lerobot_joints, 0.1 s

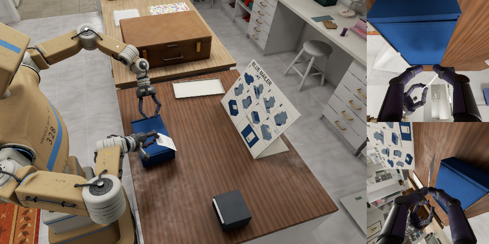R joints 101 37 -110 128 -35 -48 -34, 472 -104 1042, 73 41 -55, -59 -4 -81, 0, tips 0 -5 146, 0 6 146. L joints 100 23 -115 74 -29 37 -19, 493 61 1004, -1 -70 -72, 100 0 -2, 20, tips 0 19 146, 0 -18 147. Torso joints 535. Base. Camera 364 -750 1865, 22 63 -75, 94 -33 1
{"right_j1.pos": 101.3, "right_j2.pos": 37.3, "right_j3.pos": -110.3, "right_j4.pos": 128.2, "right_j5.pos": -34.9, "right_j6.pos": -47.7, "right_j7.pos": -34.3, "right_grip.pos": 0, "right_thumb_x.pos": 0.0, "right_thumb_y.pos": -5.4, "right_thumb_z.pos": 145.7, "right_index_x.pos": 0.0, "right_index_y.pos": 6.4, "right_index_z.pos": 145.9, "left_j1.pos": 100.0, "left_j2.pos": 23.5, "left_j3.pos": -115.3, "left_j4.pos": 73.9, "left_j5.pos": -29.1, "left_j6.pos": 37.3, "left_j7.pos": -19.3, "left_grip.pos": 15, "left_thumb_x.pos": 0.0, "left_thumb_y.pos": 18.6, "left_thumb_z.pos": 146.2, "left_index_x.pos": 0.0, "left_index_y.pos": -17.5, "left_index_z.pos": 146.6, "t1.pos": 534.6, "forward.pos": 0.0, "left.pos": 0.0, "turn_left.pos": 0.0}

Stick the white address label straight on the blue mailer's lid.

{"right_j1.pos": 104.9, "right_j2.pos": 24.2, "right_j3.pos": -108.4, "right_j4.pos": 125.2, "right_j5.pos": -47.5, "right_j6.pos": -42.3, "right_j7.pos": -12.0, "right_grip.pos": 0, "right_thumb_x.pos": 0.0, "right_thumb_y.pos": 5.3, "right_thumb_z.pos": 140.1, "right_index_x.pos": 0.0, "right_index_y.pos": -7.3, "right_index_z.pos": 139.2, "left_j1.pos": 99.6, "left_j2.pos": 23.4, "left_j3.pos": -115.4, "left_j4.pos": 73.8, "left_j5.pos": -28.9, "left_j6.pos": 37.1, "left_j7.pos": -19.4, "left_grip.pos": 16, "left_thumb_x.pos": 0.0, "left_thumb_y.pos": 18.8, "left_thumb_z.pos": 146.3, "left_index_x.pos": 0.0, "left_index_y.pos": -17.6, "left_index_z.pos": 146.7, "t1.pos": 537.3, "forward.pos": 0.1, "left.pos": 0.0, "turn_left.pos": 0.0}
